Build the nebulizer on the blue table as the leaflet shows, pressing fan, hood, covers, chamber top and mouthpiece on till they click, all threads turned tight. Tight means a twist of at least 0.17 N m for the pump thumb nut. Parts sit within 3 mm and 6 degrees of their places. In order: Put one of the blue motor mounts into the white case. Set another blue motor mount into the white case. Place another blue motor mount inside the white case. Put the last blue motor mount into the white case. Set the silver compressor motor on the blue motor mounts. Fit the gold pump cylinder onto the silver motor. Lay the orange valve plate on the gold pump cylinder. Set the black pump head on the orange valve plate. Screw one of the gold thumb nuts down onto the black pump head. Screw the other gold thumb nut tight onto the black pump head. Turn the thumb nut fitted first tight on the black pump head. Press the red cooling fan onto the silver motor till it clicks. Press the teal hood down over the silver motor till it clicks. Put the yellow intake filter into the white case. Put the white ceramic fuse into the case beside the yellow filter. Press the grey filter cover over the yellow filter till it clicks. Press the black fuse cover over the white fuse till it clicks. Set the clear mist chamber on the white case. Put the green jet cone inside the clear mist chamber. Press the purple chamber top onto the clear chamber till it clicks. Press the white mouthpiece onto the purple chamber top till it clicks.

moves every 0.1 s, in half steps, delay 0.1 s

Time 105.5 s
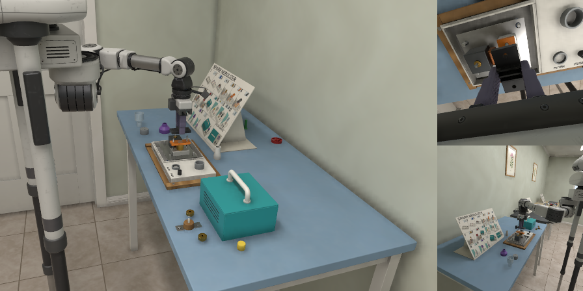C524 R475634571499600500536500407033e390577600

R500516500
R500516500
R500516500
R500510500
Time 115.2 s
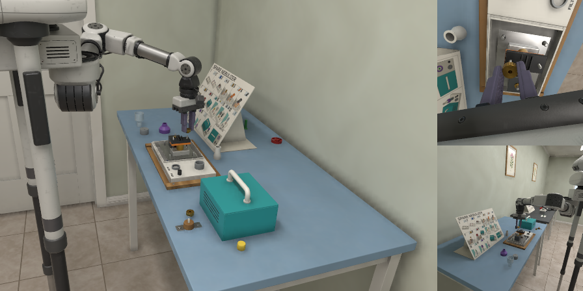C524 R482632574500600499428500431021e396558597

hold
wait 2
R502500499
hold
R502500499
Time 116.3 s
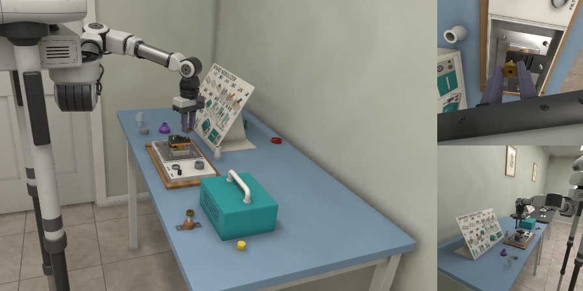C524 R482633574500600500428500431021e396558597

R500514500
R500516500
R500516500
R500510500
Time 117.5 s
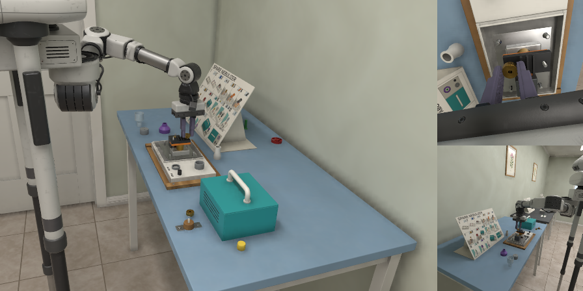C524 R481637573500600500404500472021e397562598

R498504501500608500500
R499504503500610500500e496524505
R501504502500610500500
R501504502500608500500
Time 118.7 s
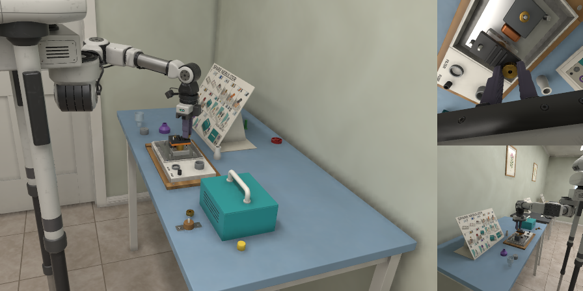C524 R481637574500600499548500588021e395571600

R503504501500608500500
R503504501500608500500
R503504501500610500500
R503502501500610500500e501516502
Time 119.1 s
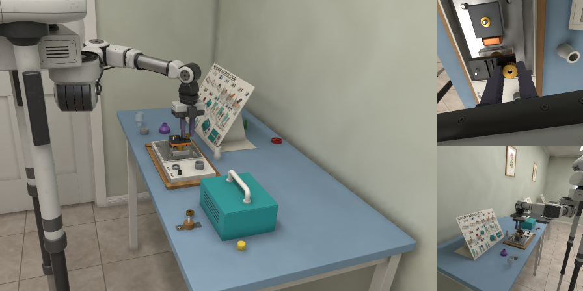C524 R481637574500600499596500528021e396573600

R502502499500610500500
R502502499500608500500
R502502499500608500500
R502502499500610500500
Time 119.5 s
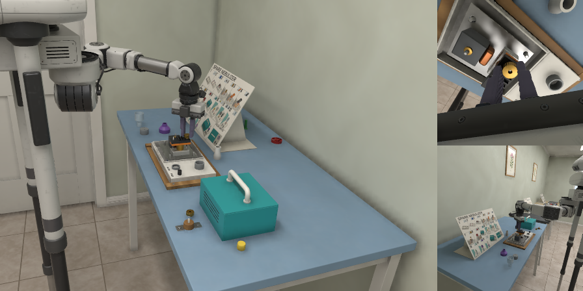C524 R481637574500600499588500452021e396575600

R500502500500610500500
R500502500500610500500
R500502500500608500500
R500502500500602500510
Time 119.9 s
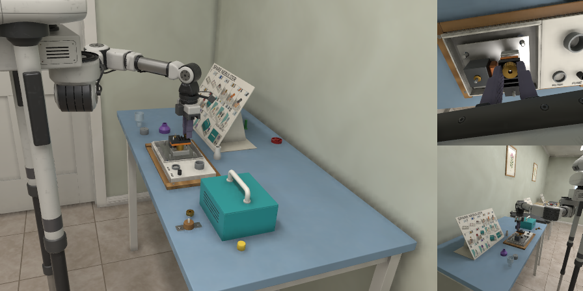C524 R482637574500600499528499404021e396576600

R500502500500566500500
hold
hold
hold
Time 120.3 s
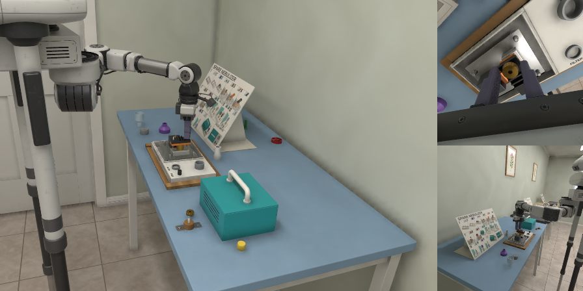C524 R482638574500600499500499400031e396577600

hold
R500500500502458499500
R500500500502414499500e500500500
R500500500500394500500
R500500500498392501500
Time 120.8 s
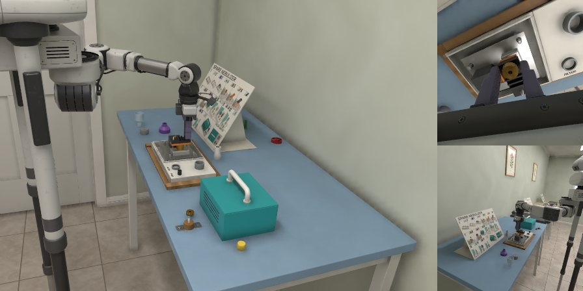C524 R481638574500600500538500408031e396577600

R500500500500392500500
R500500500500392500500
R500500500500392500500
R501500502500392500500
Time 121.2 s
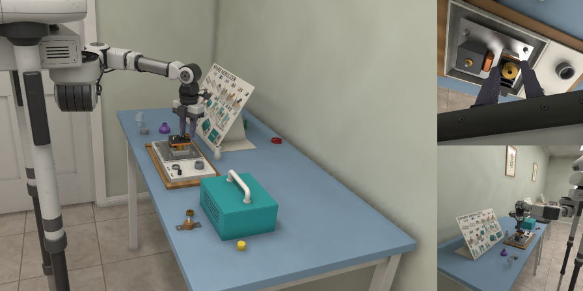C524 R481638574500600500592500462031e396574600

R501500502500392500500e500498500
R500500500499392498500
R500500500501392497500
R497500499500392500500
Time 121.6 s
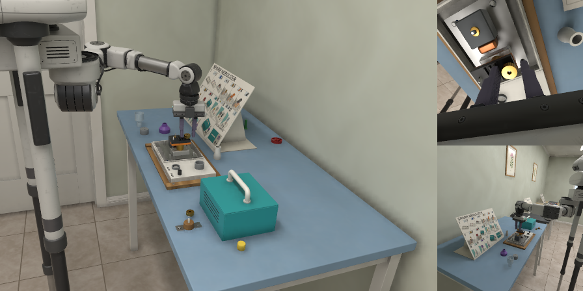C524 R482638574500600500592500538031e396573600

R497500499500392500500
R500500500500392500500
R500500500500392500500
R500500500500392500500
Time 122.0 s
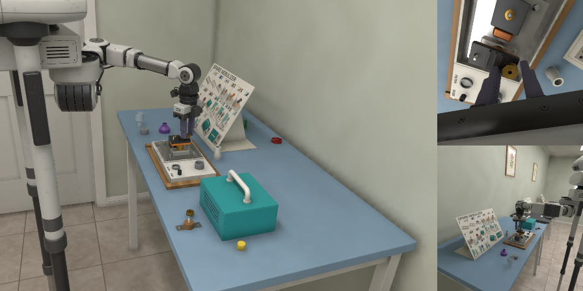C524 R481638574500600500538500592031e396570600

R500500500500394500500e502494499
R500500500500394500500
R500500500502392499500
R500500500502392499500
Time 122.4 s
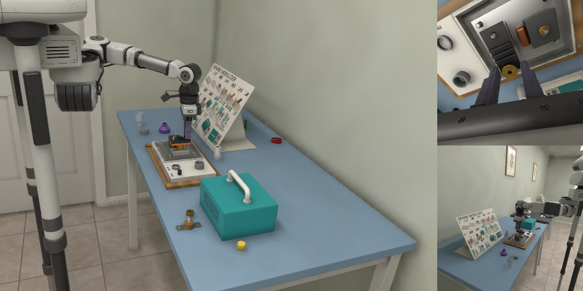C524 R481638574500600500462500593031e396568600

R499500498499392498500
R500500500499392498500
R500500500500392500500e502492499
R500500500500392500500
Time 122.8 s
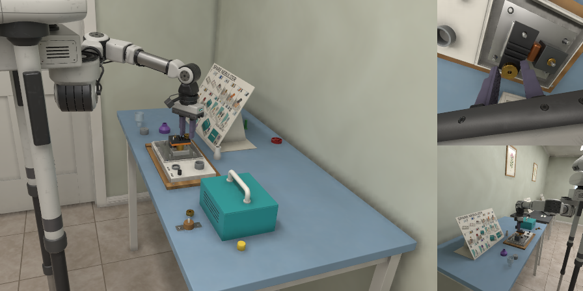C524 R481638574500600500408500538031e396565599

R500500500500392500500
R500500500500392500500
R502500499500392500500
R502500499500400500500
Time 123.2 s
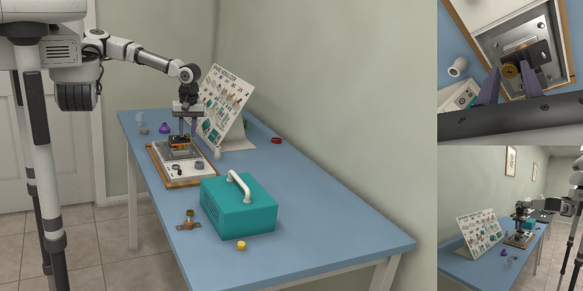C524 R481638574500600500408500462031e397562598

R500500500500436500500
hold
R500500500500496500500
R500500500500500500468
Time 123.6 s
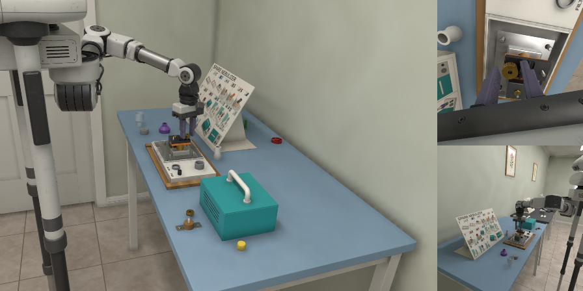C524 R481638574500600500429500430031e397560598

hold
hold
hold
hold
hold
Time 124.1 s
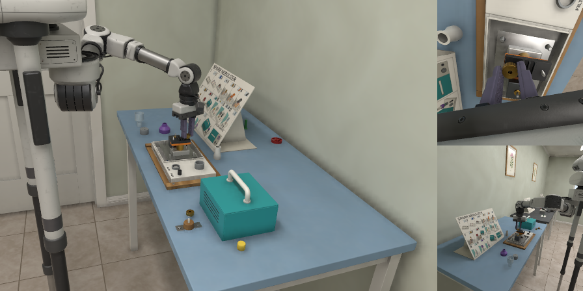C524 R481638574500600500429500430021e397560598

R500500500500508500500
R500500500500544500500
R500500500500582500500e497520504
R500500500500602500500
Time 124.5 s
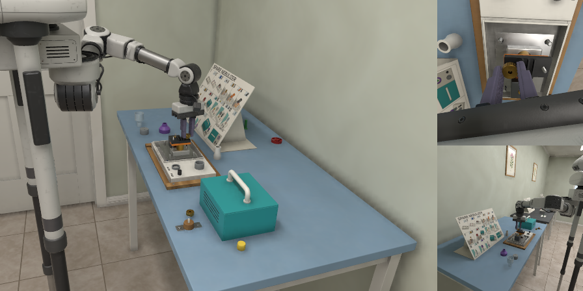C524 R481638574500600500411500454021e397562598

R500500500500608500500
R498500501500608500500
R498500501500608500500
R500500500500608500500
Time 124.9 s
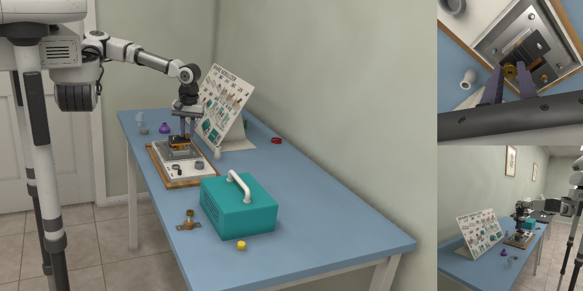C524 R481638574500600500405500530021e396565599

R501500502501608502500
R501500502501608502500
R501500502500608500500e499518503
R501500502500608500500
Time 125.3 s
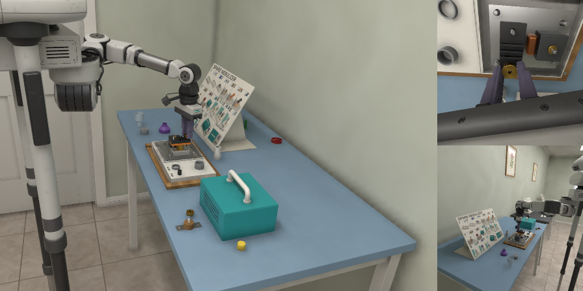C524 R481638574500600500454500589021e396568600

R500500500500608500500
R500500500500608500500
R500500500500608500500
R500500500500608500500
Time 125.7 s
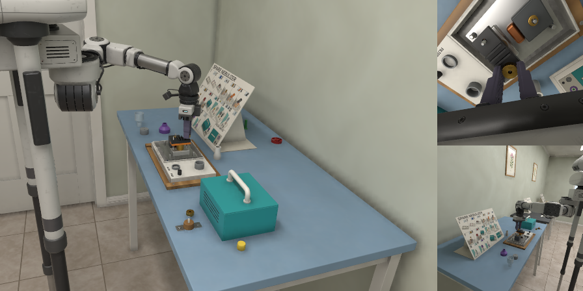C524 R481638574500600500531500595021e396571600

R501500502500608500500e503514501
R501500502501608502500
R500500500500608500500
R500500500500608500500
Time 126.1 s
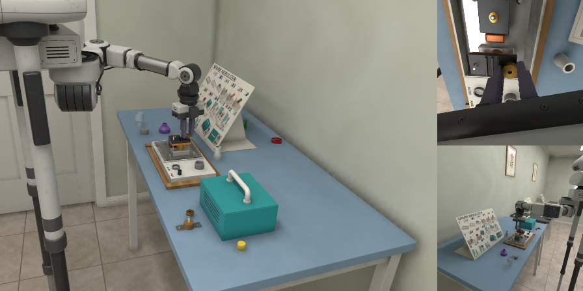C524 R481638574500600500589500546021e396573600

R500500500500608500500
R500500500501608502500e501510502
R500500500501608502500
R502500499500608500500
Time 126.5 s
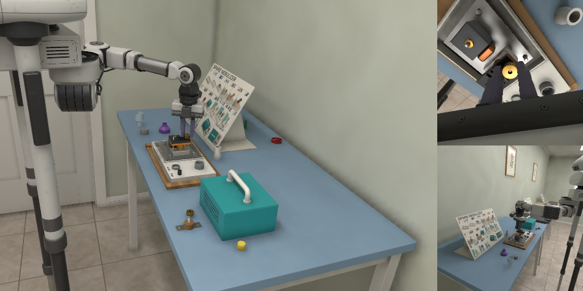C524 R481638574500600500595500469021e396575600

R502500499500608500500
R500500500500608500500
R500500500500608500500
R500500500501608502500e501514502
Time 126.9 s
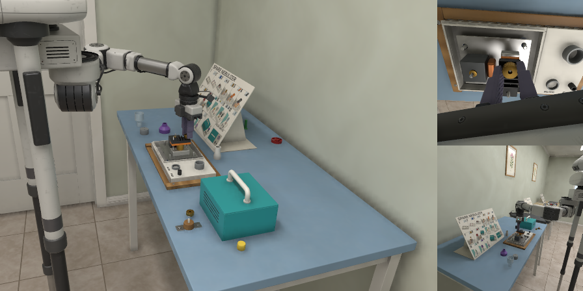C524 R482638574500600500546500411021e395576600

R499498498501600502510
R499498498500564500500
hold
R500500500500504500500
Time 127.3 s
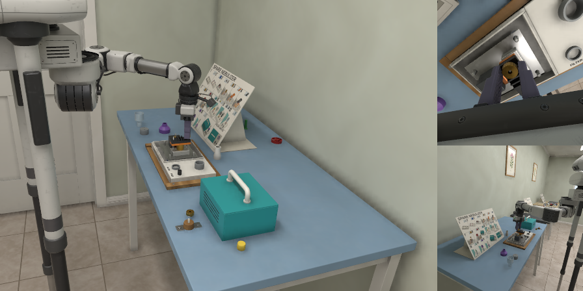C524 R481638574500600500499500400031e395578601

hold
hold
hold
R500500500500456500500
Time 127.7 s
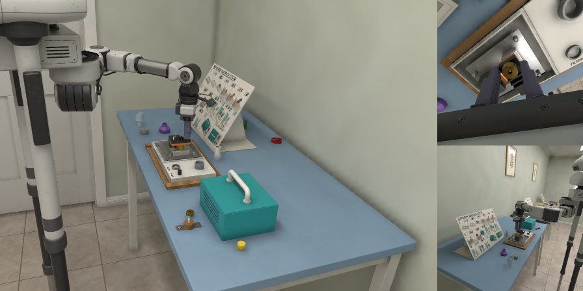C524 R481638574500600500499500400031e396578601

R500500500500412500500
R500500500500394500500
R500500500500392500500
R500500500500392500500
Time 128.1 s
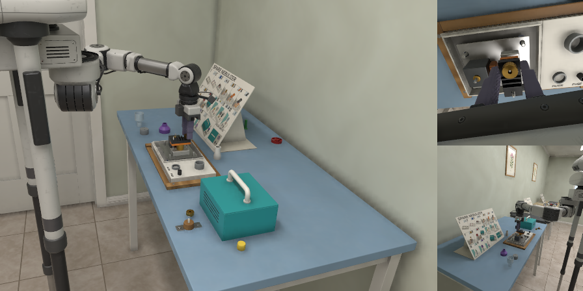C524 R481638574500600500563500423031e396576600

R501500502500392500500
R501500502500392500500
R500500500500392500500
R500500500500392500500e500498500
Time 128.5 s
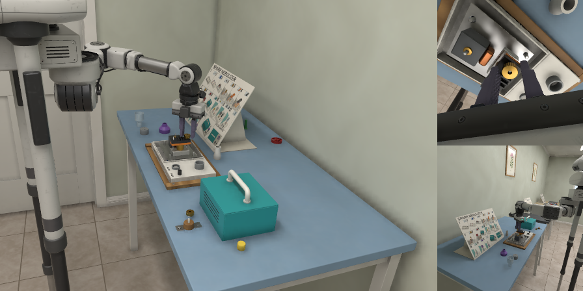C524 R482638574500600500600500490031e396574600

R500500500499392498500
R500500500501392497500
R498500501500392500500
R498500501500394500500
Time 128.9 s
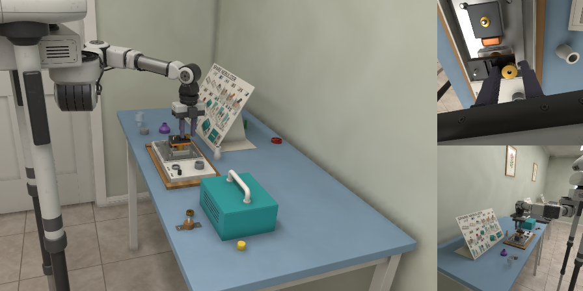C524 R481638574500600500577500564031e396573600

R500500500500394500500
R499500498500392500500
R500500500500392500500
R500498500500392500500e497492499
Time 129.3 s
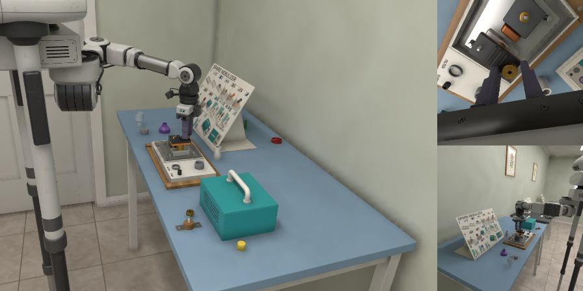C524 R481638574500600500510500600031e396570600

R500498500502392499500
R500500500502392499500
R500500500500392500500
R499500498499392498500e499494498
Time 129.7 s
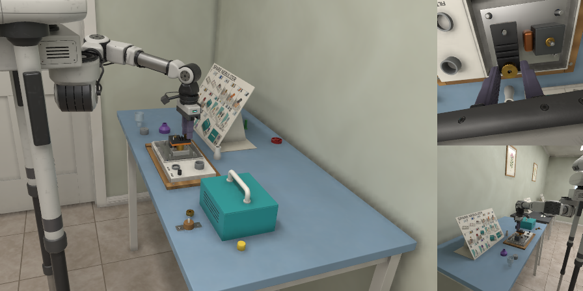C524 R481638574500600500437500577031e396567599

R499500498500392500500
R500500500500392500500
R502500499500392500500
R502500499500392500500
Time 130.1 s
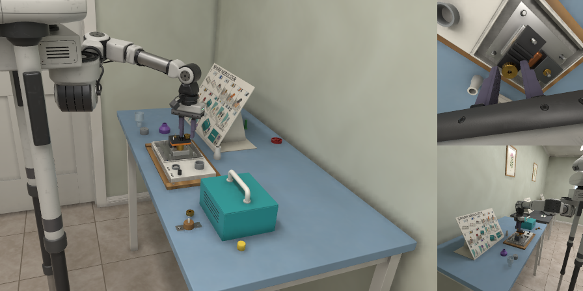C524 R481638574500600500400500510031e396565599

R500500500500394500500
R500500500502392499500e499488498
R500500500502400499500
R500500500500436500500
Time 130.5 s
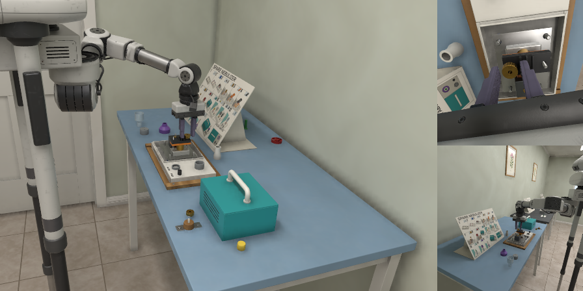C524 R481638574500600500421500438031e397562598

hold
R500500500500496500500
R500500500500500500469
hold
hold
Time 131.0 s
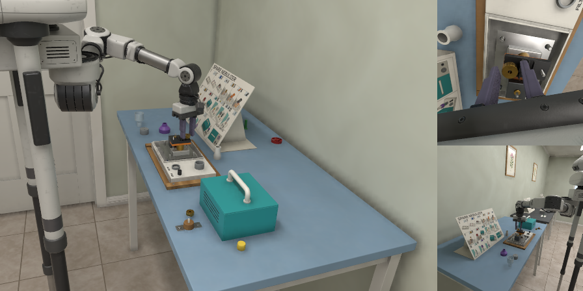C524 R481638574500600500429500430031e397561598

hold
hold
hold
R500500500500506500500
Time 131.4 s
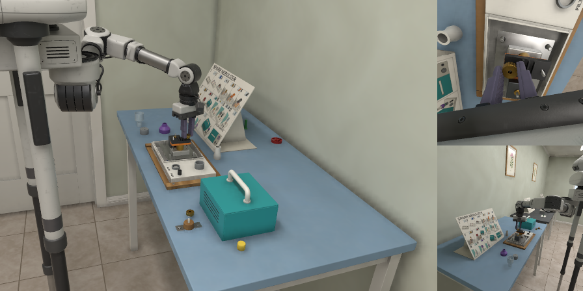C524 R481638574500600500429500430021e397561598

R500500500500544500500
R500500500500584500500
R500500500500604500500
R498500501500606500500
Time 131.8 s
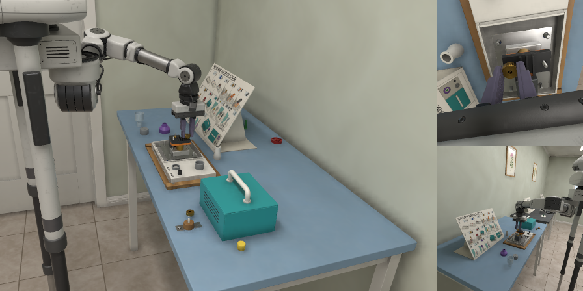C524 R481638574500600500404500473020e397563599

R498500501500608500500
R501500502500608500500
R501500502500608500500e497520504
R501500502501608502500
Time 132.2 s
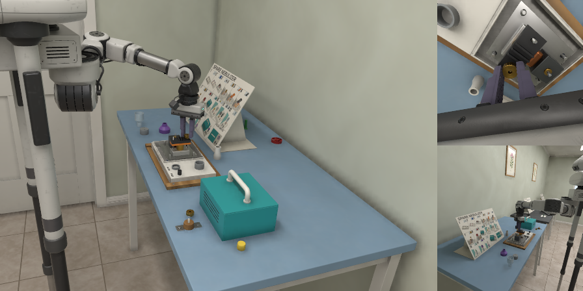C524 R481638574500600500413500549020e396567599

R500500500501608502500
R500500500500608500500
R500500500500608500500
R501500502501608502500
